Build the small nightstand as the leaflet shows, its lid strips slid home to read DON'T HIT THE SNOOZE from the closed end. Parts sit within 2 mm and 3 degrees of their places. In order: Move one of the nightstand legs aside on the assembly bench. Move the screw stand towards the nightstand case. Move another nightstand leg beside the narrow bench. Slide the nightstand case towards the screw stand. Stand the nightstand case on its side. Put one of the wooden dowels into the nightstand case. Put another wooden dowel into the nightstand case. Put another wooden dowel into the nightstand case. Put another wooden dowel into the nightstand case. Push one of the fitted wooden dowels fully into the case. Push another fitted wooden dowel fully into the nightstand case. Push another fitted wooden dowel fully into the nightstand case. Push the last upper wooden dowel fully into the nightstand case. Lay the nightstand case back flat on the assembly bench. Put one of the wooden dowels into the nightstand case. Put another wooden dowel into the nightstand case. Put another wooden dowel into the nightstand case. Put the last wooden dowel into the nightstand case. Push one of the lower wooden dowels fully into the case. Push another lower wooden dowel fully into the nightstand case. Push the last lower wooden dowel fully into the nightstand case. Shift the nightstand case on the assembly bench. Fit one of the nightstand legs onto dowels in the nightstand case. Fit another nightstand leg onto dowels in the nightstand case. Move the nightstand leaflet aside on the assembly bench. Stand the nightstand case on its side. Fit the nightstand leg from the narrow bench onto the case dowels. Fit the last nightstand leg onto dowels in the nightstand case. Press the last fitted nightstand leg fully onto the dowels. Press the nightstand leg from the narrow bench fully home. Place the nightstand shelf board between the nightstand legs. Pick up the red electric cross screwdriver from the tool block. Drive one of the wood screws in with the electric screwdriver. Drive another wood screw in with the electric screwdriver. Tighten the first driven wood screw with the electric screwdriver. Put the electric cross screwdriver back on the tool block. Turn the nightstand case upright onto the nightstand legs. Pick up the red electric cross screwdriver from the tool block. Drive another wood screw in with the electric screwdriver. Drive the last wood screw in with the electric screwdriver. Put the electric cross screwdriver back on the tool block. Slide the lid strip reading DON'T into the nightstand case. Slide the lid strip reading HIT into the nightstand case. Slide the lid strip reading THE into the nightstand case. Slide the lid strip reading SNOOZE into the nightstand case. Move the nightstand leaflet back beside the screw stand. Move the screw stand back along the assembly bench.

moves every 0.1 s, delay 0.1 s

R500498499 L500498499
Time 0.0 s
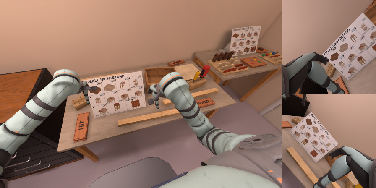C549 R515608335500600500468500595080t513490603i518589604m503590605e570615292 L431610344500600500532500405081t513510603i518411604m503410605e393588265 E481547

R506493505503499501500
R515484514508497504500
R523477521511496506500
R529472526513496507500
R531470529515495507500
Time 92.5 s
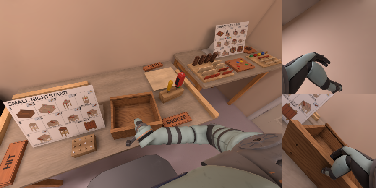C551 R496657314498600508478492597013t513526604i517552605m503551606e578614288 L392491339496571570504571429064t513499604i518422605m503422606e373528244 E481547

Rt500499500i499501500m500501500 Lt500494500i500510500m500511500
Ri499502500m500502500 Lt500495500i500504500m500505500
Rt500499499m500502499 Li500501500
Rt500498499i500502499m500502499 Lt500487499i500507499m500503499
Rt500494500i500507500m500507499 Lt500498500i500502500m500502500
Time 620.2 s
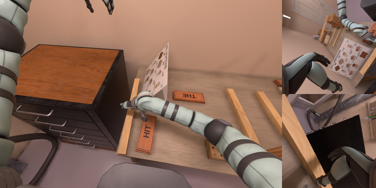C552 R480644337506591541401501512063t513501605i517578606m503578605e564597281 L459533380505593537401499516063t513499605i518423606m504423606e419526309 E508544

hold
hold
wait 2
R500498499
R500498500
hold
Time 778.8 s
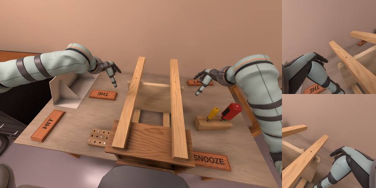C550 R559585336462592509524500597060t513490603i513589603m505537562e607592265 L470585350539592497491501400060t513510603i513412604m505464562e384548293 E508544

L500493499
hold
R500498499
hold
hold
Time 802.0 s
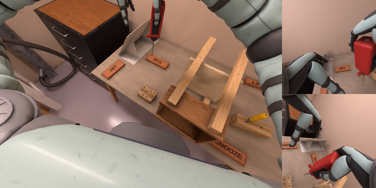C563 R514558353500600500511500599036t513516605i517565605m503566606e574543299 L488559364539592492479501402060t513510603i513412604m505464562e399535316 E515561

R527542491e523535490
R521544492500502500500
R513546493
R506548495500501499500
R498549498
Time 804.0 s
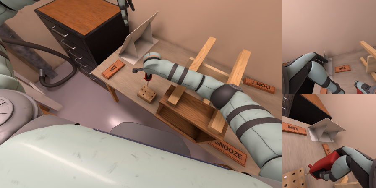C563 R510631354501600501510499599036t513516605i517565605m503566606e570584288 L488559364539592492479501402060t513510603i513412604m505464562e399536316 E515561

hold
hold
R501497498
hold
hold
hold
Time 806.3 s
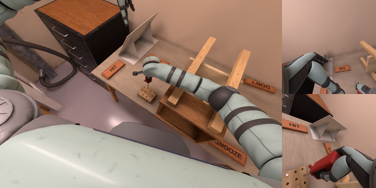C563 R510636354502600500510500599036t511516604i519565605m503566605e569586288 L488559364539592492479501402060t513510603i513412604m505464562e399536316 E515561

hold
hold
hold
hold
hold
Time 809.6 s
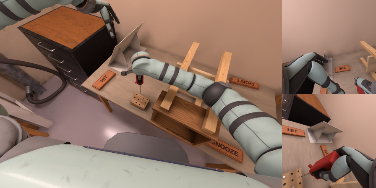C556 R483622351502600500488500599036t513516604i518565605m503566605e556584302 L459561357539592501501501400060t513510603i513412604m505464562e383538290 E502554

Rt501519495i499488498 E375430
E385436
R501498499 E412451
E447471
hold
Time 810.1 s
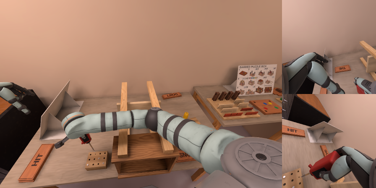C539 R424628323501600501439500580036t513516604i518565605m503566605e512590319 L400568316534592521551501414060t513510603i513412604m505464562e369544220 E472537

hold
hold
hold
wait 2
R504480501e500491506 L504500501501501500500
R507462503t500519495e500484510 L506501504501502499500
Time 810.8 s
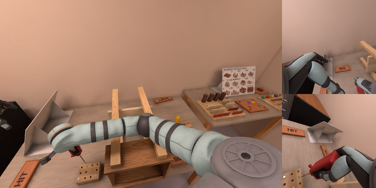C537 R419629319501600501435500576036t513516604i518565605m503566605e507591319 L396568310532592522556501417060t513510603i513412604m505464562e369545213 E469535

R510453505e502481512 L507502506501502499500
R513447508e503478513 L508503508502503499500
R516446511e505476514 L509504509503504499500
R518447513e507475515 L510505509503504499500
R521449515e510475515 L510505510503504498500
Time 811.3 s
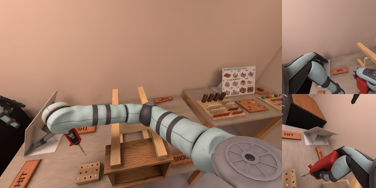C537 R424605323501600501435500576036t512516604i518565605m503566605e509580326 L399571314536590523551502414060t513510603i513412604m505464562e369548216 E469535

R524450516e515474516 L510505511503504498500
R527452519 L510505511503504498500
R530455521 L511506510503504498500
R532458523 L511505510503504498500
R534460524499500500500 L511505511503504499500
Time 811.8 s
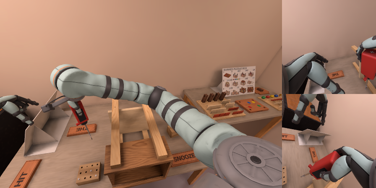C537 R437580332501600501435500576036t512516604i518565605m503566605e518566334 L404574320541588525545505411060t513510603i513412604m505464562e370553220 E469535

R536463526e528484510 L511505511503504499500
R538466527 L510506511502504498500
R539470528 L510506510503505498500
R540472528500501500500 L510506510503505498500
R541475529e528496503 L510505510503504498500
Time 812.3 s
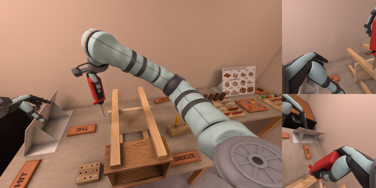C537 R456563347501600500435500576036t512516604i518565605m503566605e534557339 L409578327546585526537508408060t513510603i513412604m505464562e371559225 E469535

R541478530e526499502 L510505510503504498500
R542481531 L509505509503504499500
R542484531 L508504508502503499500
R543486531 L507502508502503499500
R543489531e522505497 L507503507502503498500
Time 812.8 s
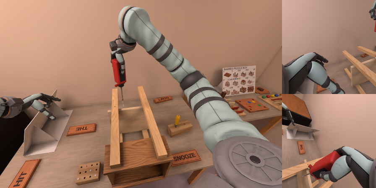C537 R478551363500600500435500576036t512516604i518565605m503566605e550554340 L414581332550582526530511405060t513510603i513412604m505464562e373563230 E469535

R543492531500500500500e517508497 L506503505502502499500
R543496531e516507497 L505502504502502499500
R542503530e514510497 L504502503
R539508528 L503501502501501499500
R527519519 L502500502501502499500
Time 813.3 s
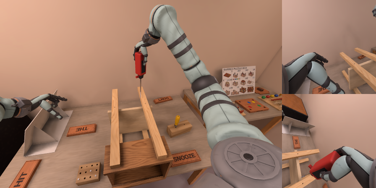C537 R504551383500600499435500576036t512516604i518565605m503566605e563559337 L417584336554580526526513404060t513510603i513412604m505464562e375567234 E469535

R513527509 L502500501
R504525502 L502500501501501500500
R500517498 L502501501502501500500
R499507497e497510499
hold
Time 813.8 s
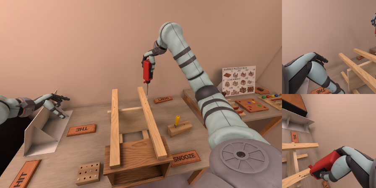C537 R510563387500600500435500576036t512516604i518565605m503566605e566568335 L418585338555580526524515404060t513510603i513412604m505464562e376568235 E469535

hold
hold
hold
hold
R499497498
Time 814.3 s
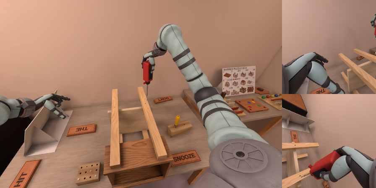C537 R509563387500600500435500576036t512516604i518565605m503566605e566569335 L418585338555579526524515404060t513510603i513412604m505464562e376569235 E469535

R498497497 L500498497
hold
hold
hold
R499496498
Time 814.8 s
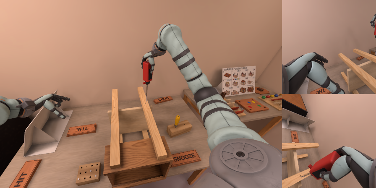C537 R509563387500600500435500576036t512516604i518565605m503566605e566569336 L418585338555579526524515404060t513510603i513412604m505464562e376569235 E469535

R498495499
R498496499
R498496499
hold
hold
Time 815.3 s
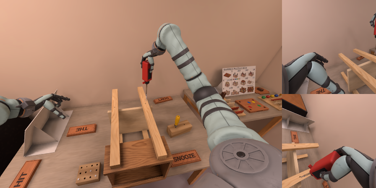C537 R508563387500600500435501576036t512516604i518565605m503566605e565568336 L418585338555579526524515404060t513510603i513412604m505464562e376569235 E469535

hold
hold
hold
Rt502519495
hold
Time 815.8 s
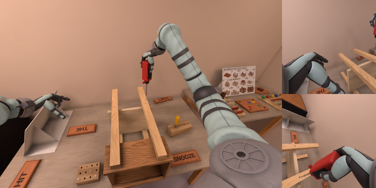C537 R508563388500600500435500576036t512516604i518565605m503566605e565568336 L418585338555579526524515404060t513510603i513412604m505464562e376569235 E469535

hold
R499501498
R499505498500500501500
R500506498
R500506498
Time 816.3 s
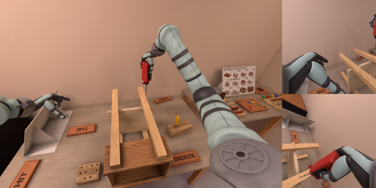C537 R508564388500600500435500576036t513516604i518565605m503566605e565569336 L418585338555579526524515404060t513510603i513412604m505464562e376569235 E469535

hold
hold
hold
hold
hold
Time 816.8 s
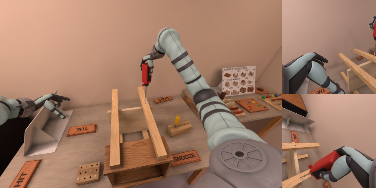C537 R508567388499600500435500576036t513516604i518565605m503566605e565571335 L418585338555579526524515404060t513510603i513412604m505464562e376569235 E469535

hold
R500500497
R500502497
R500502498
R500501498
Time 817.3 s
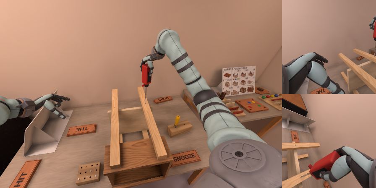C537 R508568387500600500435500576036t513516604i518565605m503566605e566572335 L418585338555579526524515404060t513510603i513412604m505464562e376569235 E469535

hold
R500498498
hold
hold
hold
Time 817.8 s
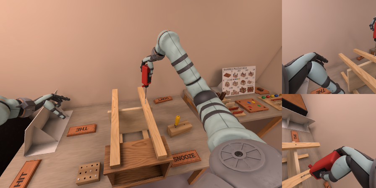C537 R508569387499600500435500576036t513516604i518565605m503566605e566573335 L418585338555579526524515404060t513510603i513412604m505464562e376569235 E469535

hold
R500501498
R500505498
R500510498
R500513499 L500499499
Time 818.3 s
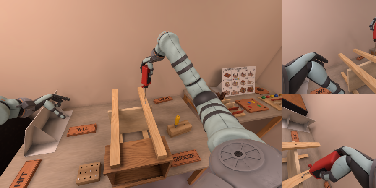C537 R508571388499600500435500576036t513516604i518565605m503566605e566573335 L418585338555579526524515404060t513510603i513412604m505464562e376569235 E469535

R500511499501500500500
R500509499e497512497
R500504498
hold
hold
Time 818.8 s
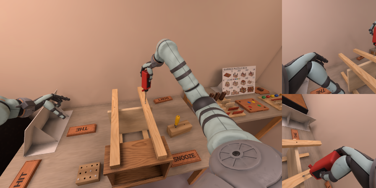C537 R508577387499600500435499576036t513516604i518565605m503566605e566579333 L418585338555579526524515404060t513510603i513412604m505464562e376569234 E469535

hold
Rt502523494i499485497m501491498
Rt504536486i499476493m501486496
Rt505541482i499472491m501484495
Rt505542481i500471491m500483495
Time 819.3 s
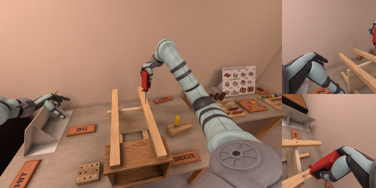C537 R508577388500600500435499576035t513517604i516565605m504565605e566579333 L418585338555579526524515404060t513510603i513412604m505464562e376569235 E469535

hold
Rt505542480
hold
R500500498
R500503498
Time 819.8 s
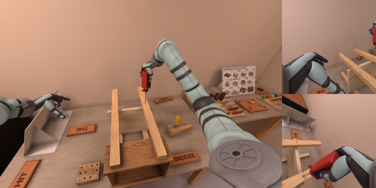C537 R508577388499600500435499576035t513517604i519564605m503565605e566579333 L418585338555579526524515404060t513510603i513412604m505464562e376569235 E469535

R500505498
R500506499
R500507500 L500499500
hold
R501508501
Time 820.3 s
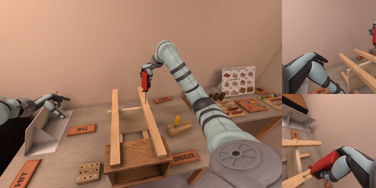C537 R508577388499600501435498576035t511517604i519564605m504566605e566580334 L418585338555579526524515404060t513510603i513412604m505464562e376569236 E469535

hold
R501508500
hold
hold
R501508501
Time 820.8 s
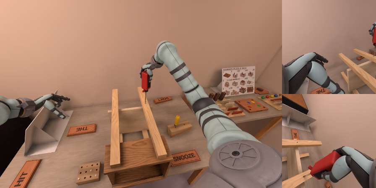C537 R507578388499600501435499576035t508517604i519564605m504566605e566580333 L418585338555579526524515404060t513510603i513412604m505464562e376569236 E469535

hold
R502508500
hold
hold
hold
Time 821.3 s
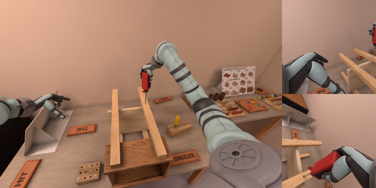C537 R508578388499600501435498576035t506518604i519563605m504567605e566581333 L418585338555579526524515404060t513510603i513412604m505464562e376569236 E469535

R501508500t513541481
hold
hold
Rt514542481
hold
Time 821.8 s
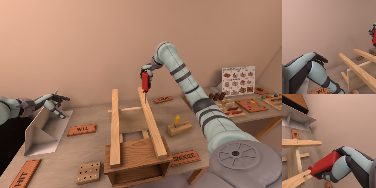C537 R508578388499600501435498576035t507517604i520563605m504567605e566581333 L418585338555579526524515404060t513510603i513412604m505464562e376569236 E469535

hold
hold
hold
hold
hold
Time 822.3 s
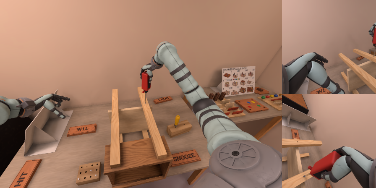C537 R508579388499600501435499576035t508517604i520564605m504566605e566581333 L418585338555579526524515404060t513510603i513412604m505464562e376569236 E469535

hold
hold
hold
Rt513542480
hold
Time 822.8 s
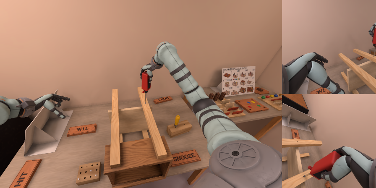C537 R508579388499600501435499576035t508517604i520564605m504566605e566581333 L418585338555579526524515404060t513510603i513412604m505464562e376569236 E469535

hold
hold
hold
hold
hold
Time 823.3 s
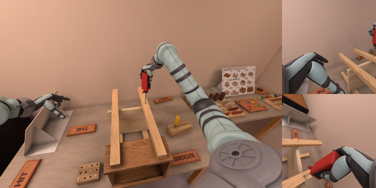C537 R508579388499600501435499576035t510517604i520564605m504566605e566581333 L418585338555579526524515404060t513510603i513412604m505464562e376569236 E469535

hold
hold
hold
hold
hold
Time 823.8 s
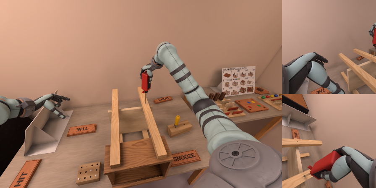C537 R508579388499600501435499576035t510517604i520564605m504566605e566581333 L418585338555579526524515404060t513510603i513412604m505464562e376569236 E469535

R500496500
R500487499
R500481498
R500478496t504543479m500486496
R499485496
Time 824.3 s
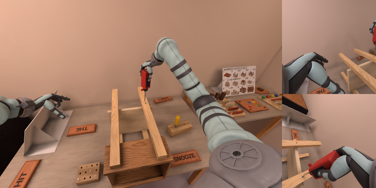C537 R507574387500600500435500576035t519516605i519564605m503563605e566577333 L418585338555579526524515404060t513510603i513412604m505464562e376569234 E469535

Rt500543479i498471490m500487496
R500497497
hold
Rt499542480
hold
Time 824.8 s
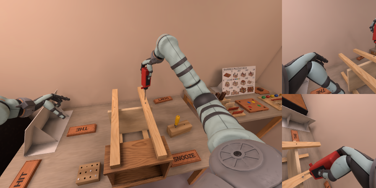C537 R507572387500600500435499576034t518517604i513564605m502563605e566575334 L418585338555579526524515404060t513510603i513412604m505464562e376569235 E469535

R500497498t498542480
hold
Rt498542480
hold
Rt499542480m502486495
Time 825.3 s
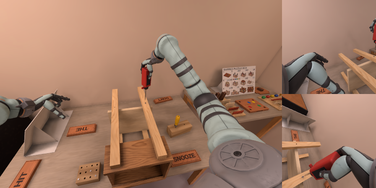C537 R507572387499600500435499576035t513517604i513565605m502564605e566575334 L418585338555579526524515404060t513510603i513412604m505464562e376569235 E469535

Rt500539483i504472491
Rt500534487i504476493m502487496
Rt502529490i502480495m501488497
Rt505526493i499484497
Rt508524494i498487497m499488497
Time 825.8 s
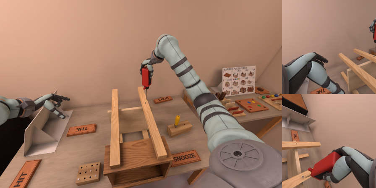C537 R507572387499600500435499576035t503517603i520563605m504567606e566575334 L418585338555579526524515404060t513510603i513412604m505464562e376569235 E469535

Rt508523494i498488497m499489497
Rt508523495
Rt506522495i499488498m500491498 E502501
E518510
E547527
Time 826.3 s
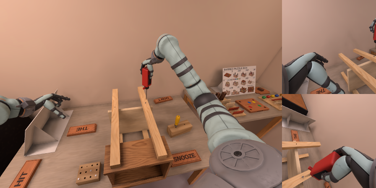C538 R510572387499600500437499577036t507516604i518564606m504566605e568575333 L420585339555579525522515404060t513510603i513412604m505464562e376568237 E470536

E581546
E610562
E625571
E623570
Rt505522495i500487497m499491498 E604559
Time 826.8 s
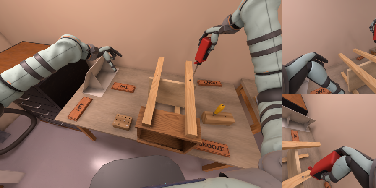C556 R592565360500600501487499599036t507516604i518564606m504566605e613568284 L490578367560579493469515406060t513510603i513412604m505464562e399562303 E501554

E571540
hold
hold
hold
hold
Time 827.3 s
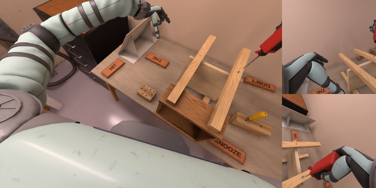C564 R620563336500600501511499599036t509516604i519564605m503566605e622566257 L523576367557579478447515416060t513510603i513412604m505464562e419559327 E515562

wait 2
R497496500
R490490507498496501500
R480484513496492503500
R466483513496492504500t504522495i499488498m500492498e489485525
R454485509496493504500t504521495e488490522
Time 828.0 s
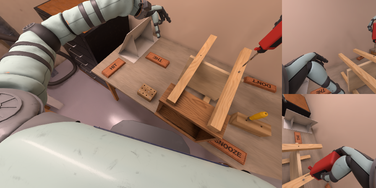C564 R616560339498600497505503600036t509516604i519564605m503566605e621562261 L523576367557579478447515417060t513510603i513412604m505464562e419559327 E515562

R448489504497495503500i499489498
R447493501499496502500
R448497498499497501500
R448500497499498501500e488500515
R448503498500499502500
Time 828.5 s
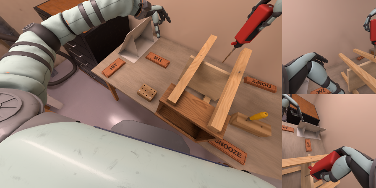C564 R590556342494599492496508600036t510516604i519564606m504566605e616557270 L523576367557579478447515417060t513510603i513412604m505464562e420559327 E515562

R449506498
R450509497
R450512497e483506516
R451514497e480510517
R452516496501501500500e479511516
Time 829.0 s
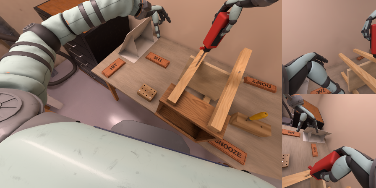C564 R562562341493599492495508600036t510516604i519564606m504566605e609559278 L523576367557579478447515417060t513510603i513412604m505464562e420559327 E515562

R454520497501502500500
R456523497501502500500
R458527498502502500500
R460529498502502500500e473523509
R463532499502503500500
